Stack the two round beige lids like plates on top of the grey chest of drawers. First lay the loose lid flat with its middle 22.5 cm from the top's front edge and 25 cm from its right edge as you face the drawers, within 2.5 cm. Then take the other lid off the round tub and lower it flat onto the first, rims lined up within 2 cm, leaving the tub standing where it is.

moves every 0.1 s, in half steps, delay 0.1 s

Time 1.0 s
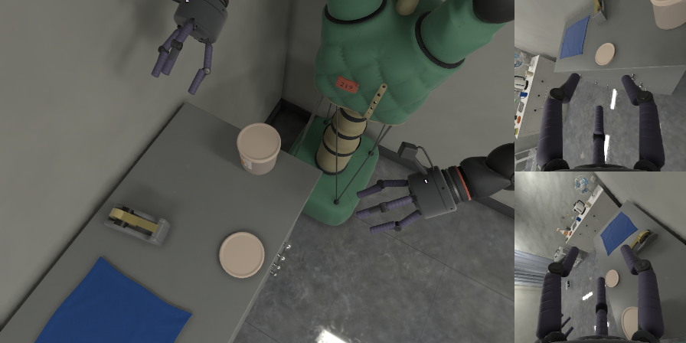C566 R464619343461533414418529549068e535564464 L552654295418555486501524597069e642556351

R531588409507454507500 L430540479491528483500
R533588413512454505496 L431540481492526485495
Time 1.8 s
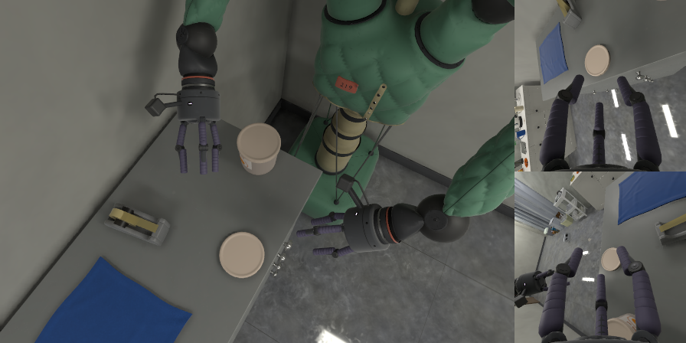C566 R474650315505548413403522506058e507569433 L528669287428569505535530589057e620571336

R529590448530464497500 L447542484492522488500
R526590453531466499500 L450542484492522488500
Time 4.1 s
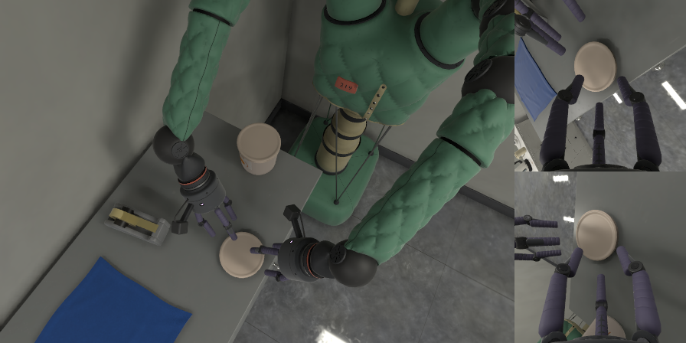C566 R483689297536582455407528477058e496596394 L507689280446582518566528570057e593601329

R505544491 L493544502
R504544493500500500486 L494544500499500501487
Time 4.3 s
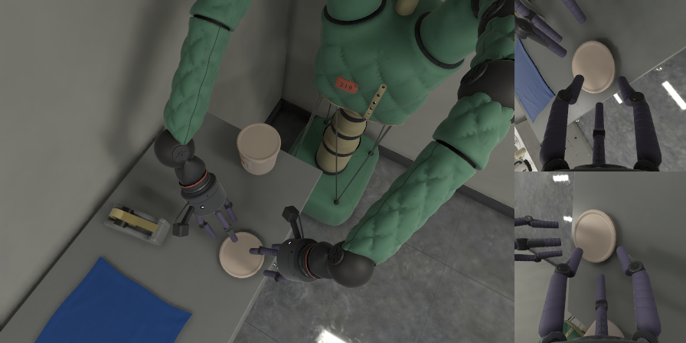C566 R483692296537582456407529477058e496598393 L506692280446582518566529570057e593603329

R506536497 L496536502
R507528498 L499526504
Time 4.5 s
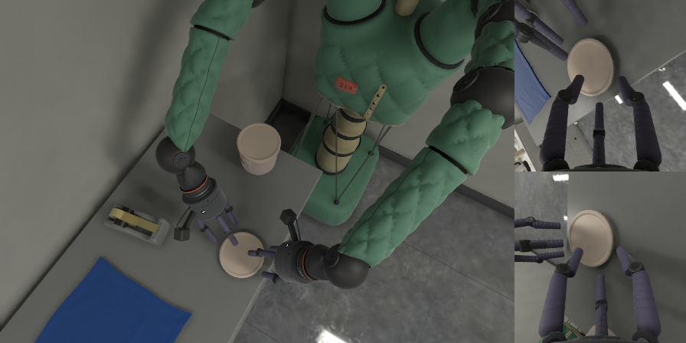C566 R483696295537582456407529477058e495602391 L505696280445582518566529570057e592606329

R511516497 L495514509
R515506492 L491506510
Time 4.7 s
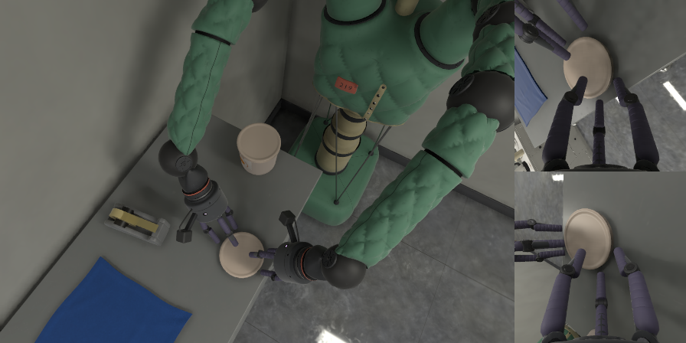C566 R484699295536582456407529477045e496604391 L505699280445582517566529570045e591608328

R518500492 L486500512
R517496494 L488498513
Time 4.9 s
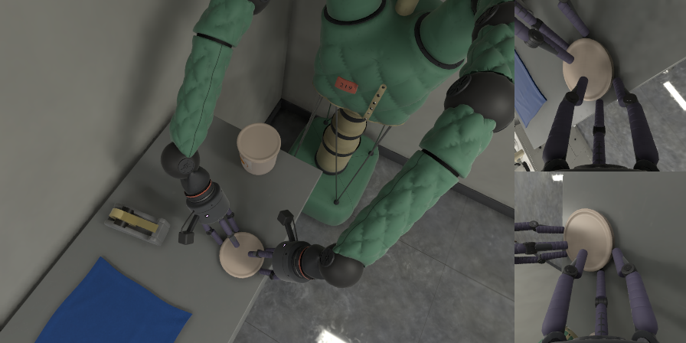C566 R485699294536582456407529477045e496605390 L504699281445582517566529570045e591609329

R518490495 L489492515
R518482498 L491484516
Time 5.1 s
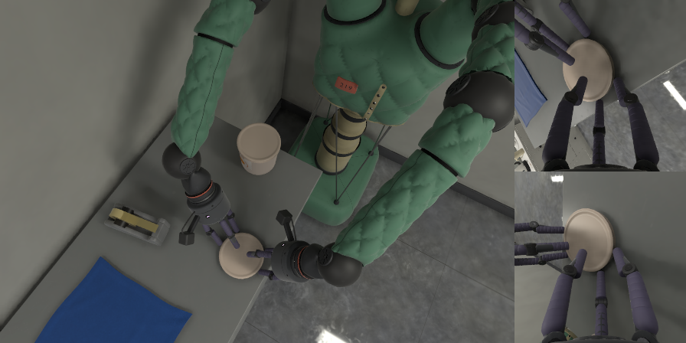C566 R485699294535582455407528478046e496604390 L504699281445582516565529570046e590609329

R518472498 L492472515
R518466498 L494464516
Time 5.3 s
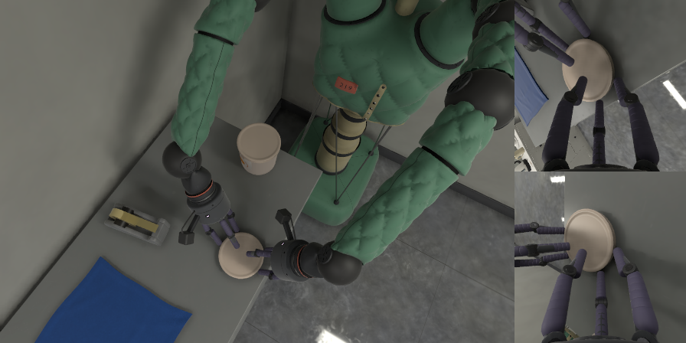C566 R485698294534583455406528479047e497603390 L503698281446582516565530570047e590608329

R517472496 L494472516
hold
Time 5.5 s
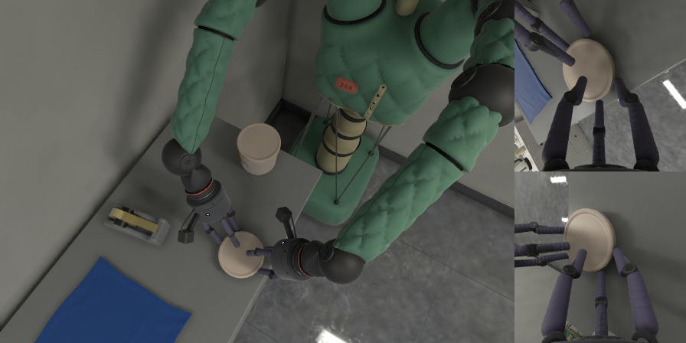C566 R485695294534583455406527479047e497601390 L504695281446582515565530570047e591606329

hold
hold
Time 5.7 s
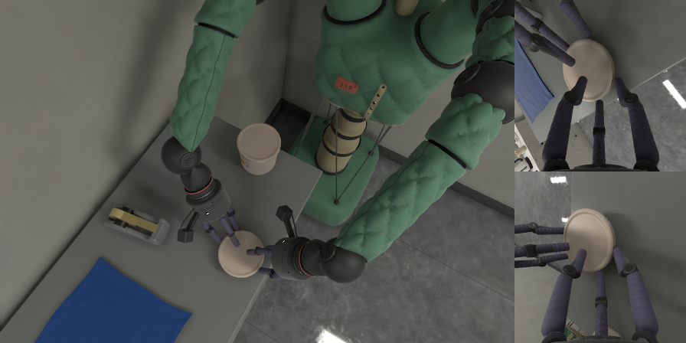C566 R485694294534583455406527479047e497600391 L504693281446583515565530570047e591604330

R505496513498500496500 L480498528503506503500
R494492527498502496500 L468494541503508503500
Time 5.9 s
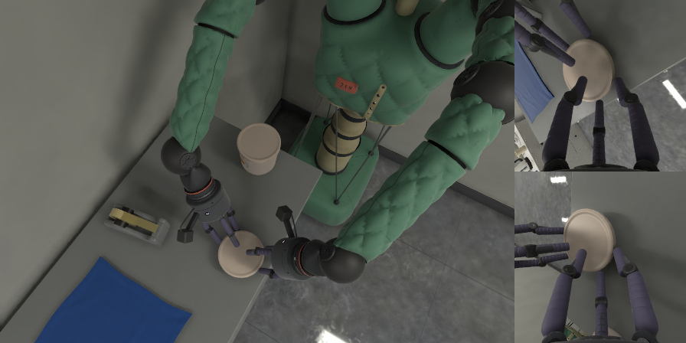C566 R485694294534583455406527479047e497600391 L504694281446583515565530570047e591604330

R481490545498504496500 L452492559503512503500
R470490557498504496500 L442490569504512501500
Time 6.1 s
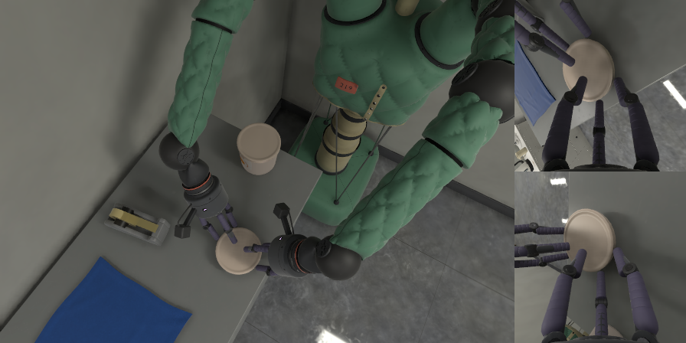C566 R483693296533583455406528481047e496598392 L501693283446582516566530569047e590604330

R464494567498506496500 L435494581504514501500
R456494576498506496500 L428496588503514503500
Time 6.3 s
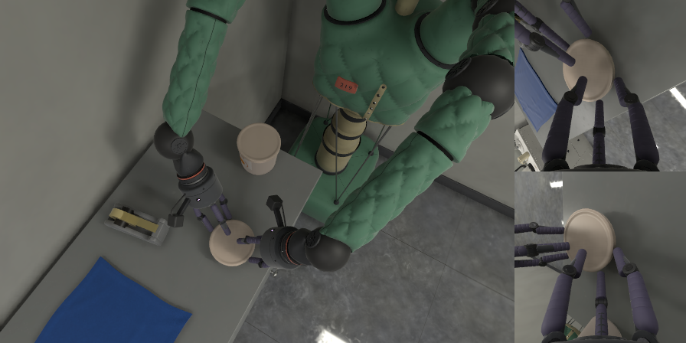C566 R479692302532582454405528483047e494596396 L497692288447583518568529568047e588603332

R453498579500506497500 L425500591503514503500
R453504579500506497500 L427504593503514503500
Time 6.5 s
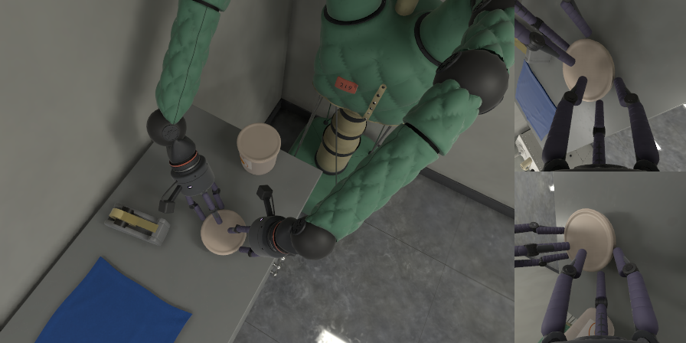C566 R474692308531582452405528486047e492593400 L491692294447583520570529565047e584603334

R458510570500506497500 L432510587503512503500
R466518561498504496500 L439516577503512503500
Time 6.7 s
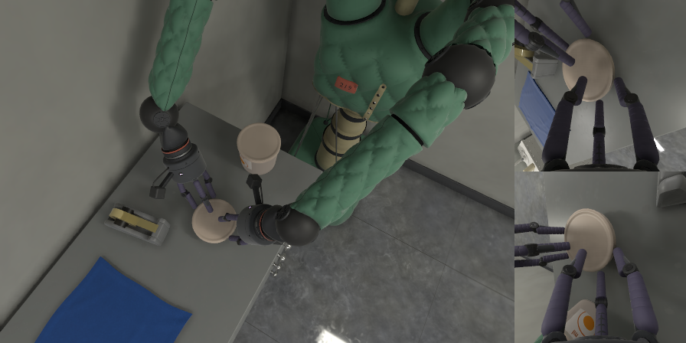C566 R468692316529583452405528489047e489591405 L485692301448583521572529563047e580603337

R477526546498504496500 L451526563503512503500
R489530533 L463530550
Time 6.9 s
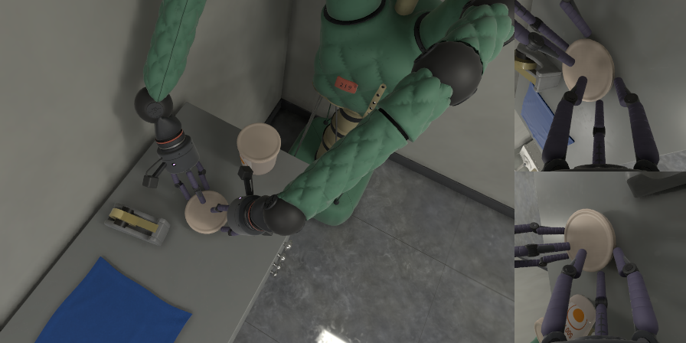C566 R464694321528582451404528491047e487591409 L481694306449583522573529562047e577605339

R499530518500500497500 L475530537503508503500
R506526508500500497510 L487524526503506503510
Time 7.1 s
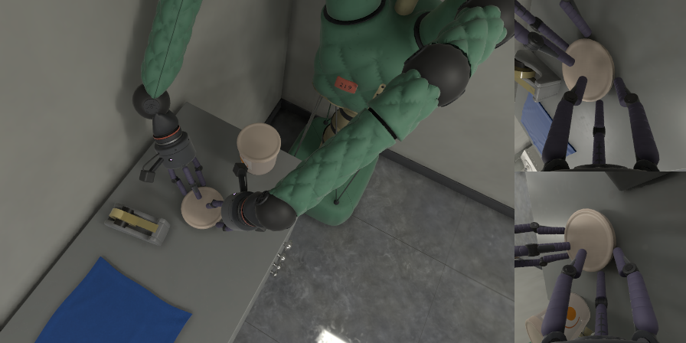C566 R461697324528582450404528493047e485592411 L478697309449583523574529560047e574607341

R503516508 L501514511
R498506511 L510504498
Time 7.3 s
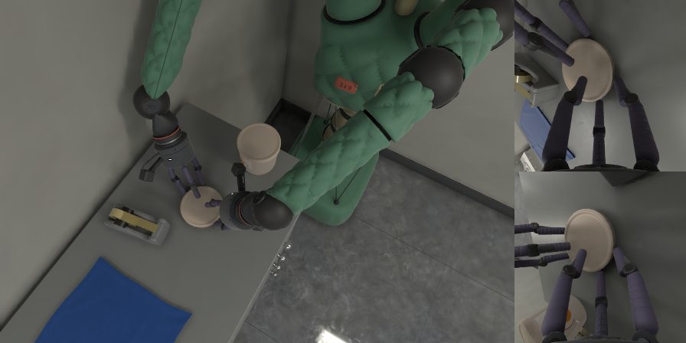C566 R461699325527583451404528494046e485593411 L477699310449583524575529560047e573609341

R496498510 L511500497
R496498507499498499500 L510498495
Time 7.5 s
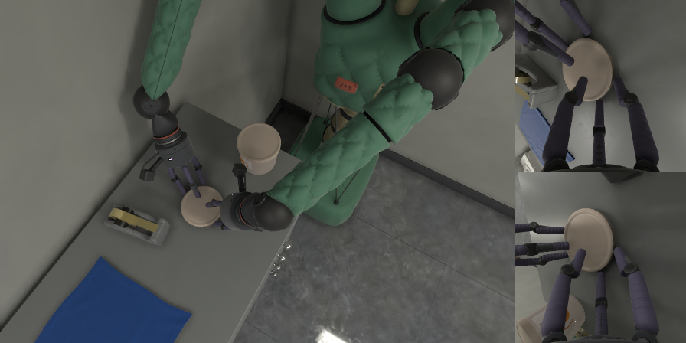C566 R461699326528582451404529493055e484594412 L477699309449582525575529559050e573610341

hold
R502498504
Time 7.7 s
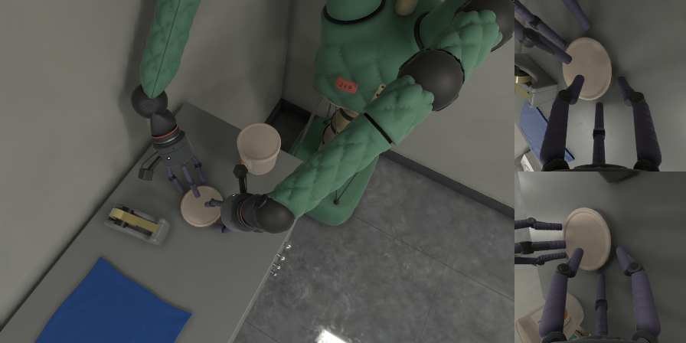C566 R460699326529582450405529493057e484594412 L478699309449582525575529559057e573611341

hold
hold
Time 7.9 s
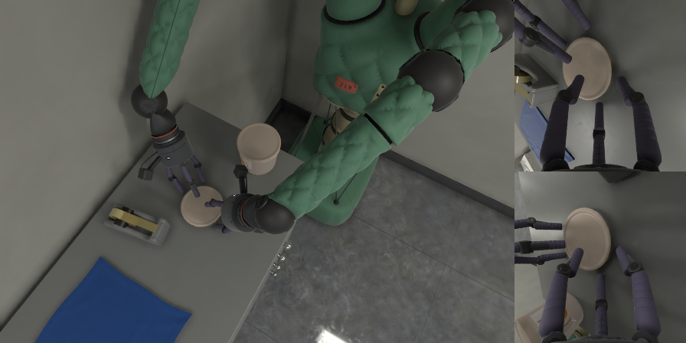C566 R460699326529582450405529492057e484594412 L478699309449582526575529559057e573611340

hold
hold
R506478505499500501500 L511480502501502499500
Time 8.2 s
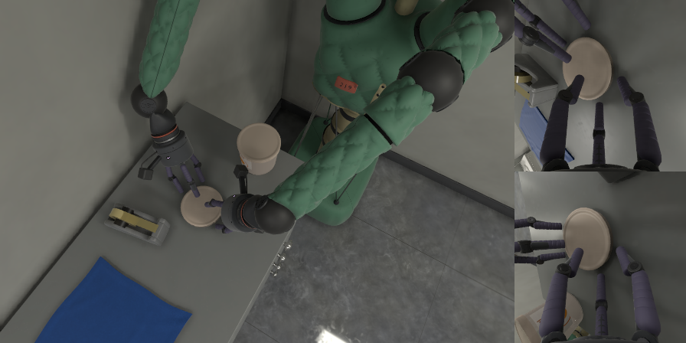C566 R460699326529582450405529492057e484594412 L478699309449582526575529559057e573611340

R512456511497500503500 L516458506504504498500
R522428520495500506500 L526428516507504498500
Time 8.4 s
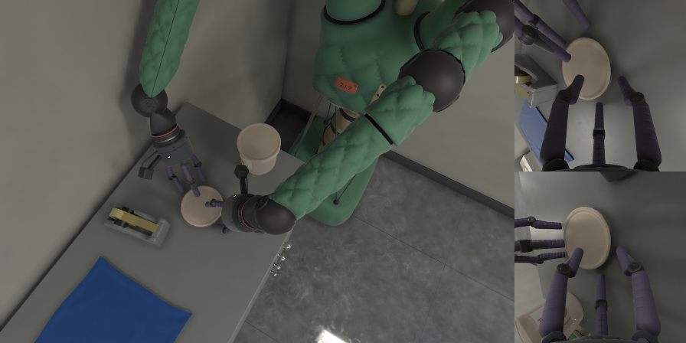C566 R460698327529582450405529492057e484594412 L478698309449582527576528559057e574611340

R534412531492498509503 L537412528510506498503
R549402544491498510500 L550402540511506497500
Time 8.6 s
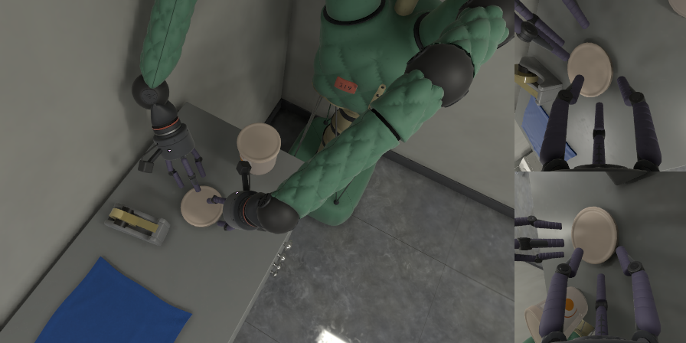C566 R462692329527581448404527492057e485589415 L480692310450582529577527558057e575606340

R559398554491498510504 L561400552515508495504
R571402562491498510500 L571402562515508495500
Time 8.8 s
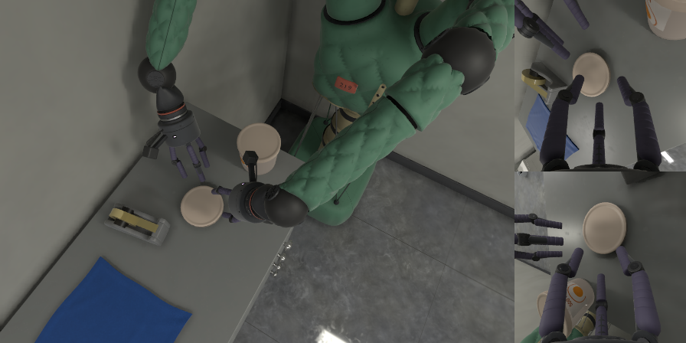C566 R466684332525580446403523490059e488580420 L484684314451581532578524558057e578598340

R577408567491498510500 L577408567515508495505
R584420574491496510500 L586418572515508495500
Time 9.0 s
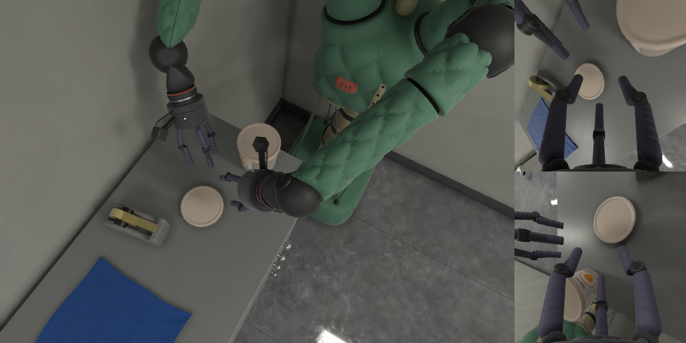C566 R471676338522580444403520489061e493571426 L490676319453580537580520557062e583589341

R589432578491496510500e572434584 L590432576515508495500
R590454579492496509500 L590454576515508495500
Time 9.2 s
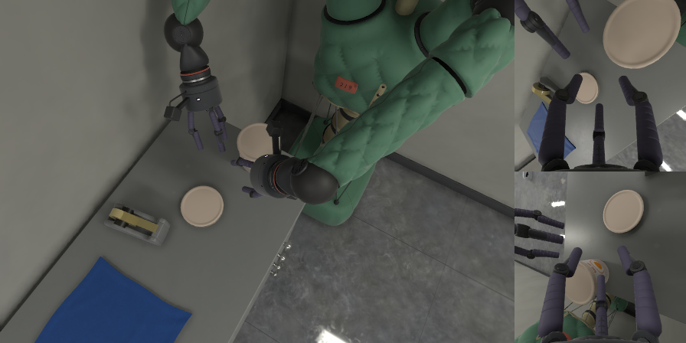C566 R478669344520579441402516488061e499563434 L497669325455579541581517556062e588580342

R586476575493496507503 L587476574513508495500
R574500564495498506500 L574498564510506495500
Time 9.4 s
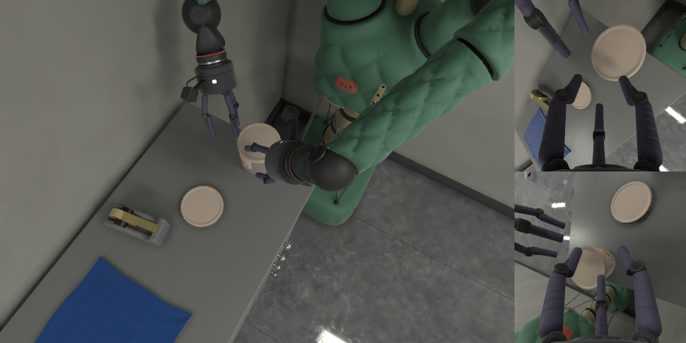C566 R486665351518577439402513487061e505558442 L505665332456578545582514555062e594573344

R556514551496498504500 L558512550508506497500
R536514532 L535514529
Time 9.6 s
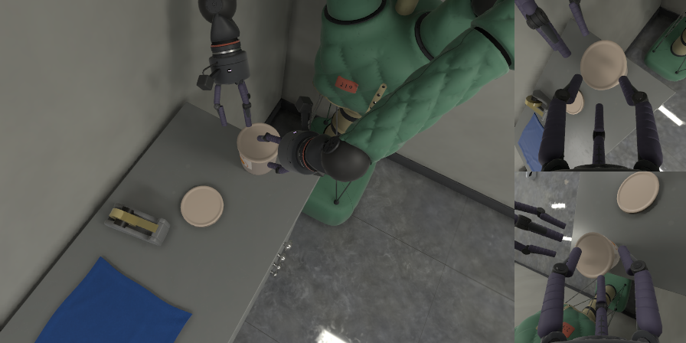C566 R492665356517577438401511486064e510556447 L511665337458577548583512554062e598569346

L518508513
hold
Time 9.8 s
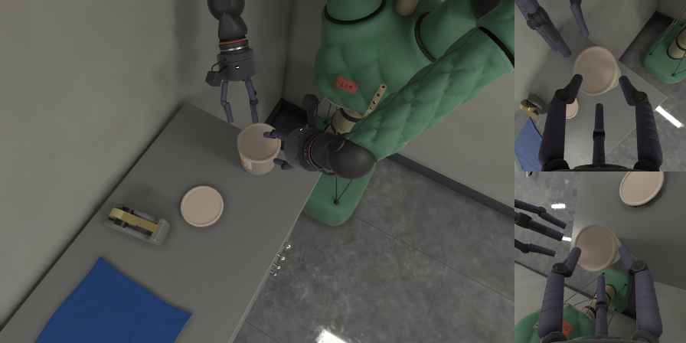C566 R495667359516576438401510486064e513556449 L514667339459576550584510553062e599568346

hold
hold
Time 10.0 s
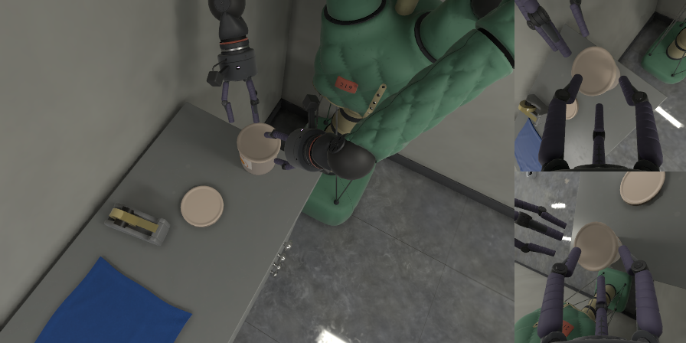C566 R495667359517576438402510486064e513556450 L514667340459576550584510553062e600569346

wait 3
R503498500
hold
hold
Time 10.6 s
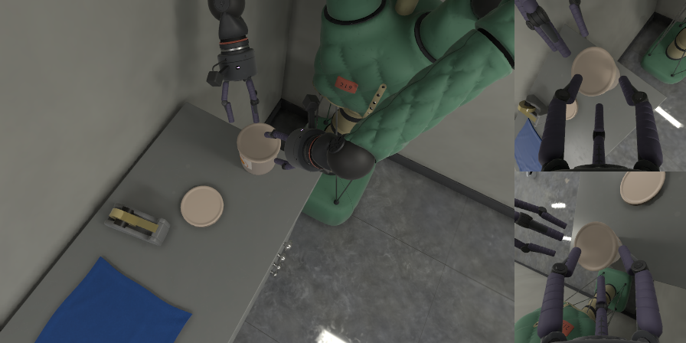C566 R495667359517576438402510486064e513556450 L514667340459576550584510553062e600569346

R506498500
hold
hold
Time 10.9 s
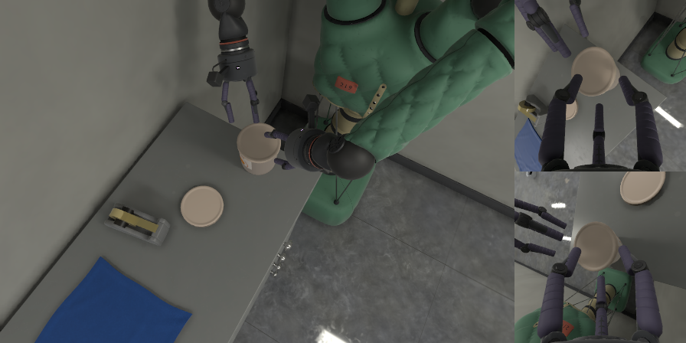C566 R495667359517576438402510486064e513556450 L514667340459576550584510553062e600569346

hold
R503512503 L502512504
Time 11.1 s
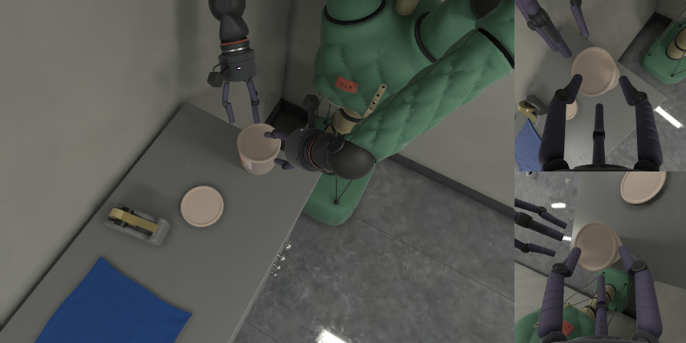C566 R495667359517576438402510486064e513556449 L514667340459576550584510553062e600569346

R503528503499500501500 L499528507499498499500
R503540503 L498540511
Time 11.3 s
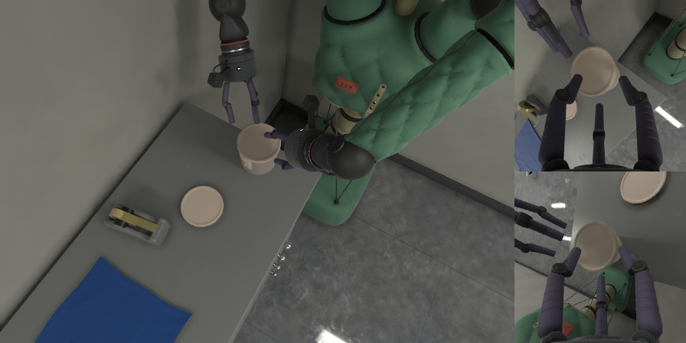C566 R495669359517576438402510486064e513556449 L514668340459576550584510553062e599569346

R504542501500500503488 L496542510500500500490
R504536501 L497536506500500500500
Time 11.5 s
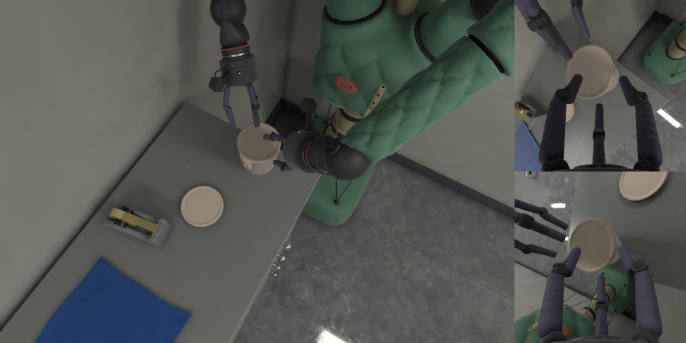C566 R495672359517576438402510485064e512558448 L513673341460577550584509554062e598570345

R507528498 L499528504
R511516494500500500500 L496516507
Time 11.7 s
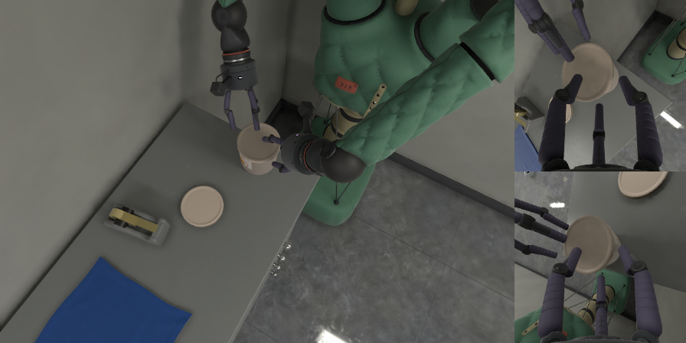C566 R495676359516577438401509485058e511561447 L513676341460577550584509553062e597573344

R517508491 L492506512
R519500488 L490500517
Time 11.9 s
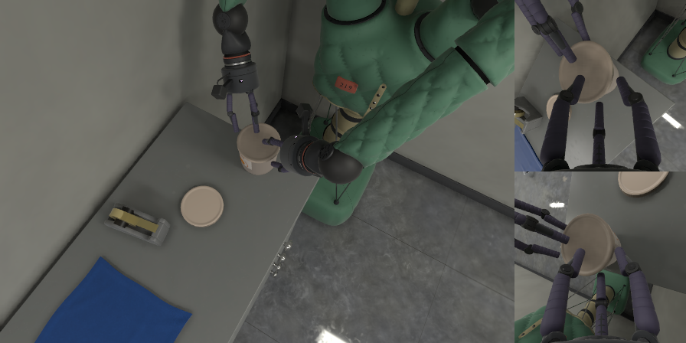C566 R496678358516577438401509485052e511562446 L512678342460577550584509554052e596574344

R519498491 L491498519
R520498493497498503500 L492498517504500498500
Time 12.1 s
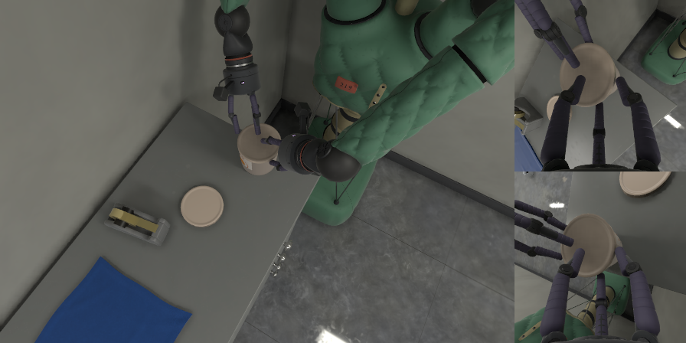C566 R497678357516577438401509486054e511562445 L511678342460577549584509554053e595574344

R518500495496498504500 L494498516508502497500
R518500495493496507500 L495500514513502495500
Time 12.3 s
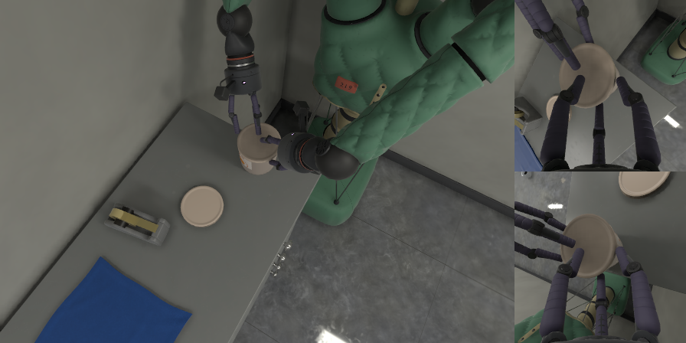C566 R497677357514577437401507487055e512562446 L511677343460577549583508555055e595574345

R517502496495496506505 L498500511511502497505
R506500503499494499500 L506500503503504503500
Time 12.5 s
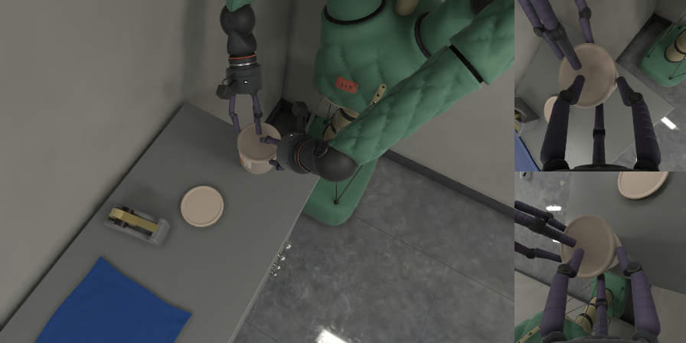C566 R497677357511576436401504488055e513563447 L511677343462577551583505555055e594574344

R495498512505496486500 L514498494492504509500
R491496513513502477500 L515496492482500514500
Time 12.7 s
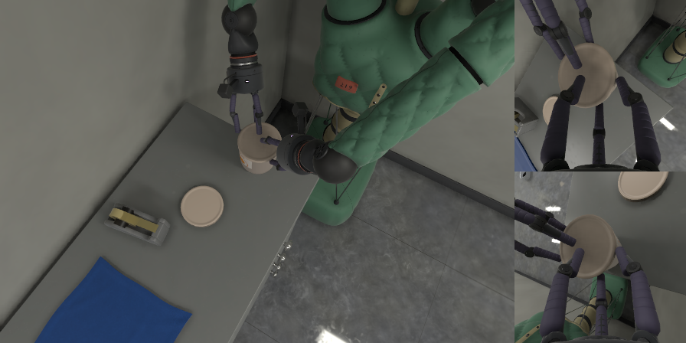C566 R497677358512576436401504487057e514563447 L512677343462577551584506555055e594575344

R491492513520508475500 L514490491472494515500
R501490511524512471500 L513488498465492514500e528452523
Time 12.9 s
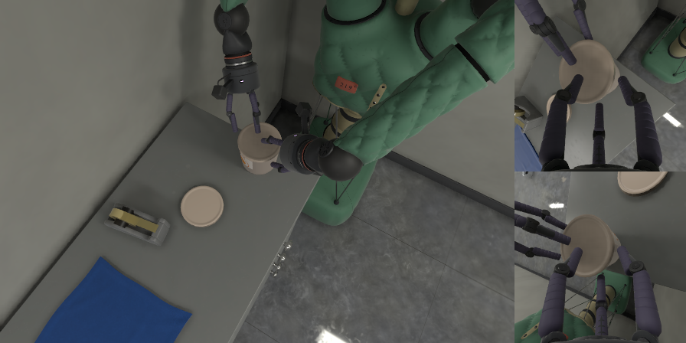C566 R496677359517578439401512488060e511562446 L513678342458578547583512554060e596573344

R506490508524512471484 L511488502464490513484e525450526
R510492501519508479500 L505490507474492508500
